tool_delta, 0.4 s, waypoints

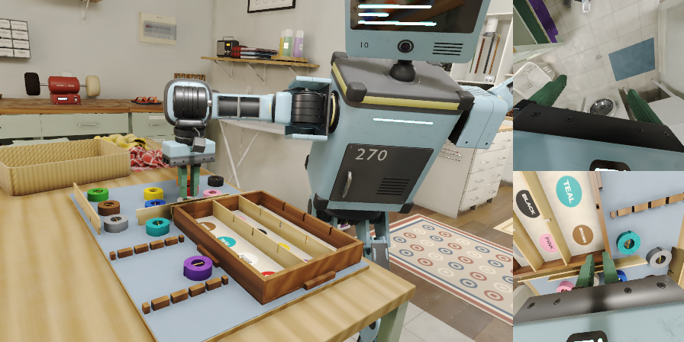R -137 295 768, 1 100 0, -80 1 -60, 16. L 779 55 720, 0 100 0, 100 0 8, 110. Base. Camera 1278, 2 29 96, 100 -8 0

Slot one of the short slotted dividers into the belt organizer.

R416587500499500500500 L500500500 B500500500
